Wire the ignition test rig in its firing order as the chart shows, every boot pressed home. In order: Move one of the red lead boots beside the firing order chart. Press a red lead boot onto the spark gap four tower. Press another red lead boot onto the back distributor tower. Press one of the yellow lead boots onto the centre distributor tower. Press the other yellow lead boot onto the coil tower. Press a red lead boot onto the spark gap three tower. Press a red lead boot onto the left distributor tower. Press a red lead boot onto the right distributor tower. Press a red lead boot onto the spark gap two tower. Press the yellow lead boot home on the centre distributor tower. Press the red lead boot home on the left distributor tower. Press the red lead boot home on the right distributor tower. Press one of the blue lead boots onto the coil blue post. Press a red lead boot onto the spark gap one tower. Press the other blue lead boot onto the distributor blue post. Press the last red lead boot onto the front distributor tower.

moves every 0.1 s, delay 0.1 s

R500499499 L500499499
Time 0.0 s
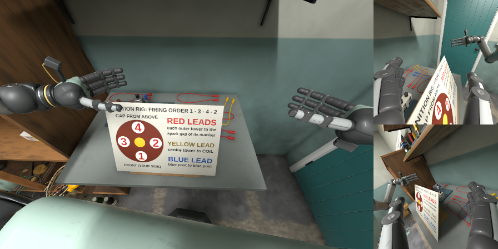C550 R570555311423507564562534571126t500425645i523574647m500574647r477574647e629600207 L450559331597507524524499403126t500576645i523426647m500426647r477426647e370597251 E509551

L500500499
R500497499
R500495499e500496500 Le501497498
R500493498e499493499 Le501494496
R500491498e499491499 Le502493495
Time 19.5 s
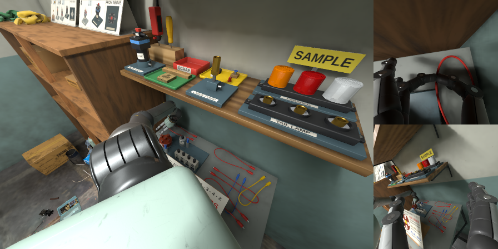C542 R606557223504507600594534494126t500425645i523574647m500574647r477574647e560603113 L462686443463586534575506566000t500512634i523418644m500495636r477423645e453595356 E561543

Lt500558512i500508503m500438512r500503501
Lt500550502m500452503
Lt500531497m500467497r500501501
Lm500483497
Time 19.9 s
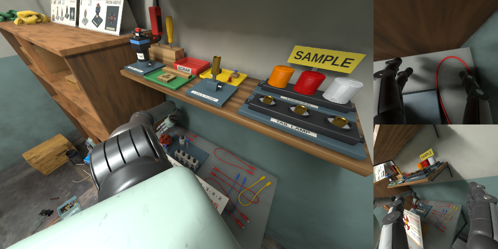C542 R606557223504507600594534494126t500425645i523574647m500574647r477574647e560603113 L462686443463586534575506566115t500569647i523425646m500436649r477425646e453595356 E561543

Lm500490497
Lt500500499i500502500m500499498r500502500
L500497499501500499500t500496499i500506500m500505499r500506500
L500496498502500498500t500492499i500509500m500509500r500509500
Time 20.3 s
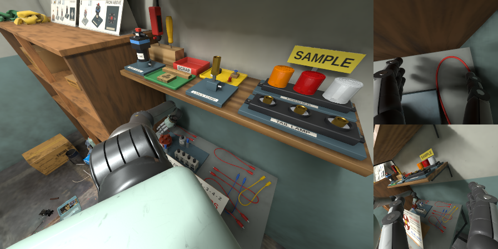C542 R606557223504507600594534494126t500425645i523574647m500574647r477574647e560602113 L462686443463586535575506566124t500572646i523428647m500430647r477428647e452595356 E561543

L500494498504500497500t500490500i500510500m500510500r500510500
L501491497506500496500t500490500i500510500m500511500r500510500
L501488496508500494500t500492500i500510500m500511500r500510500
L501486495509500493500t500494500i500511500m500511500r500511500
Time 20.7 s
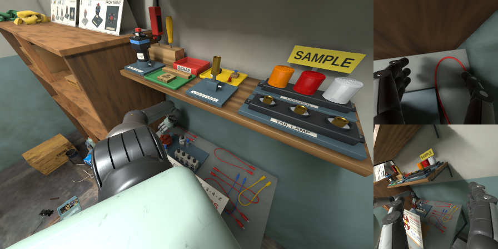C542 R606557223504507600594534494126t500425645i523574647m500574647r477574647e560603113 L463683443469585542575495566101t500561646i523441647m500443647r477441647e444591354 E561543

L502484494510500492500t500494500i500512500m500511500r500511500
L503483495511500491500t500494500i500512500m500511500r500511500
L505484494510500491500t500493499i500511500m500512500r500511500e475481493
L507485494508499492500t500492499i500511500m500512500r500511500
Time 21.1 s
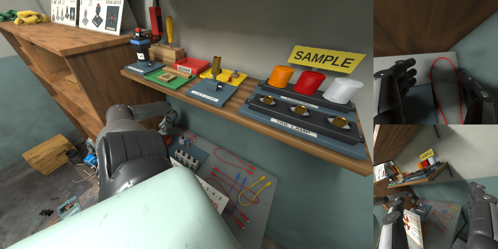C542 R606557223504507600594534494126t500425645i523574647m500574647r477574647e560603113 L465676441479581555573476564081t500555646i523454647m500456647r477454647e432583352 E561543

L508486494506499492500t500491500i500512500m500512500r500511500
L510488495504499492500t500491500i500512500m500512500r500511500
L511490494502498493500t500490500i500512500m500512500r500512500
L512491493499498494500t500490500i500512500m500512500r500512500
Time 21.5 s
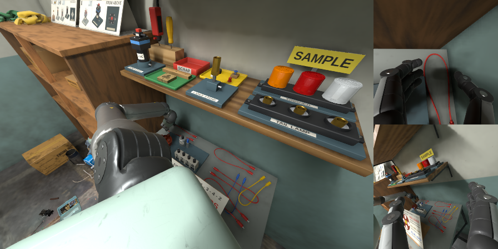C542 R606558224504507600594534494126t500425645i523574647m500574647r477574647e560603113 L470671439487579559569464563058t500546645i523468647m500470647r477466647e427580350 E561543

L514492493498498494500t500490500i500512500m500507500r500512500
L515493494498498494500t500490500i500505500m500506500r500506500
L515493493497498494500t500489500i500505500m500504500r500506500
L514493493497498494500t500488500
